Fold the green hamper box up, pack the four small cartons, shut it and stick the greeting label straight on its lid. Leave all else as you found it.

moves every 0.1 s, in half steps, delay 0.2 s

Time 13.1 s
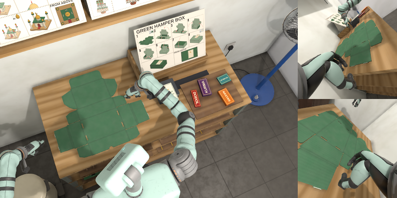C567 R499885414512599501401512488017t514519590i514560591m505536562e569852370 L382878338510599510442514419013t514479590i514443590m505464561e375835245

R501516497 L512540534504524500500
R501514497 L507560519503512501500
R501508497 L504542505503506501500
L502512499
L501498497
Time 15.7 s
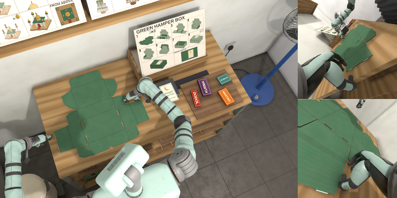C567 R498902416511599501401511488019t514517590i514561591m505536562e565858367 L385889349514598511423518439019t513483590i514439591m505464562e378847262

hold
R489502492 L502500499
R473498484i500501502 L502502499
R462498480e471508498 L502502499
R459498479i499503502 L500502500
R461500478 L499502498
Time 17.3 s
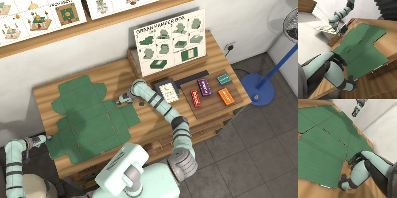C567 R489896409503600501401503488020t514517590i513563592m505536562e564860365 L384893349514599510423517439019t513483590i514439591m505464562e379848263

R553502444496500520500 L499502498
R535502462497498512500e535522462 L501500497
R513498485
L500498500
hold
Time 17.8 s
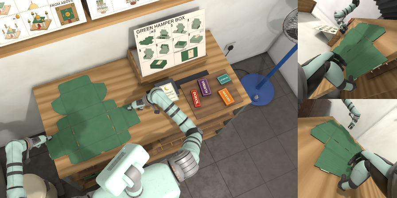C567 R502894399483599498402483489020t514517590i514562592m505536562e581867353 L384894349513599511423517439019t513483590i514439591m505464562e379849263

hold
hold
L503496496
hold
R502498499
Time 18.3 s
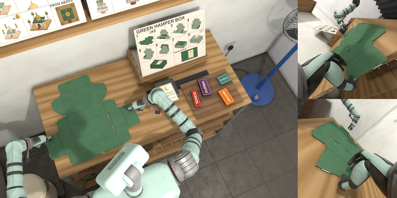C567 R502894398483599498402483488020t514517590i514562592m505536562e581868353 L384894349513599510423517439019t513483590i514439591m505464562e379849263

hold
hold
L509494481500494500500
R501500497 L514496465502488499500
R497518499501496502500 L513516472506492493500
R496536500501492502500 L508536489510498489500
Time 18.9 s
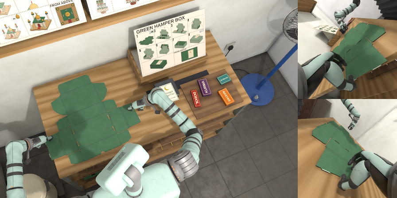C567 R502894398483599498402483488020t514517590i514562592m505536562e581868353 L385894347513599511424517437019t513483590i514439591m505464562e379849260

R496536500500494500500 L505534502507500492500
R497526499 L504522503
R499512498 L504508500
R501506497 L504500498
Rt500499502
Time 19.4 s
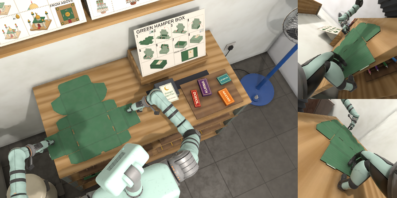C567 R501902398483598497403482484019t514517589i514562592m505536562e578870352 L387902345518597516428525435019t513483590i514439591m505464562e382854256

Rt501499502
hold
Rt501499503
L500498500
L499498503
hold
Rt501498503
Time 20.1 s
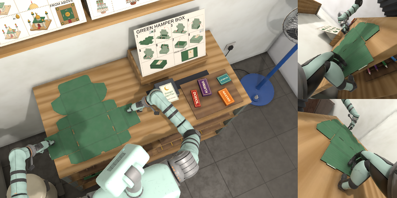C567 R501902398483599498403483484019t513517590i514562592m505536562e578870352 L387902345518597516428524435019t513483590i514439591m505464562e383855256

L502496499
hold
R498504496 L503496501
R494502496 L508496503
R491500495 L511496506
R489502492 L511496506
R492502493 L510496502
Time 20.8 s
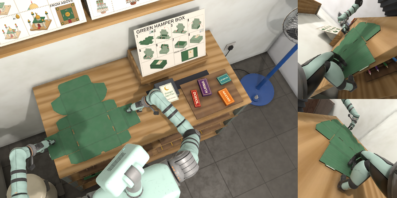C567 R500901398483599498403483484021t514516591i514562592m505536562e578869352 L388902345518597516428524435019t513483590i514439591m505464562e383855257

R495502494t501502501
R496500495t502503500 L504492500t501499500
R496494495t502504499 L505486502
R496488495t503506499 L505482502497500504500t501498500
R496484495t503507498 L505482502493500508500
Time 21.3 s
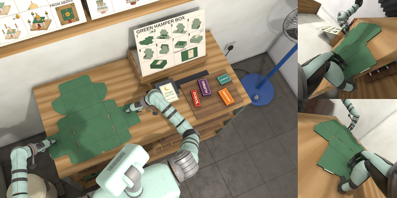C567 R499901398483599497403483484024t513513593i514562592m505536562e577870352 L389901346518597516428524435021t513485591i514439591m505464562e383855257

R496480495 L507480501493500508500t502497499
R495476494t502509497 L509478500495500504500t502496498
R490470493t502509497 L512472503
R485466492t502510496 L516468506t502495498
R480464490t503510496 L521466508
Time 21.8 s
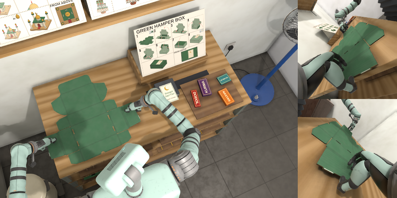C567 R498896397483598497403483484024t513513592i514562592m505536562e578868353 L390896346513599511426517435021t513485591i514439591m505464562e380851257

R474464486t503511497 L527466512t502495499
R468468484t502510497e480498509 L531468514t503495499
R466476483t502508498e477502507 L534474515t503495499
R479490488t502507499 L519490507t502495500
R507510501 L491508495
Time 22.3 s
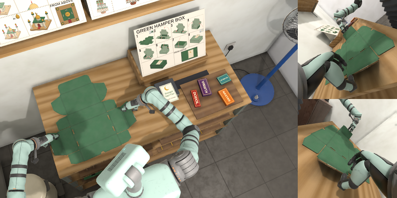C567 R493887395483598497403483484018t515519588i514562592m505536562e577866357 L395887349513599511426517435019t514483589i514439591m505464562e378847258

R527526510t500502501 L476522487
R529536511t499500502 L474534486t501499501
R531532514t499497504 L470530483
R542516518t498494503 L461514478t499502501
R537494518t499494502 L464496484t498503500
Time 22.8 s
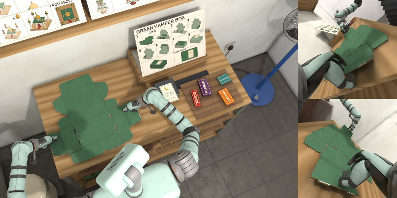C567 R496892396483598497403482484013t515524588i514562592m505536562e577867355 L392892347514598511426518435016t515480590i514439591m505464562e379848258

R517474518 L477474498
R486468531 L488466532t499502500
R448476550 L494476573
R421488559 L505488597
R408496549 L521498603
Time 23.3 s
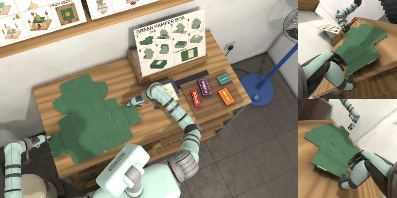C567 R498889404482598497403482484019t514517591i514562592m505536562e579864358 L384889350513598511426518435019t514482590i514439591m505464562e378847260

R405504529 L539506594
R404514507 L557512579
R425530495 L552528555
R464550495 L530552526
R489554496 L512554508
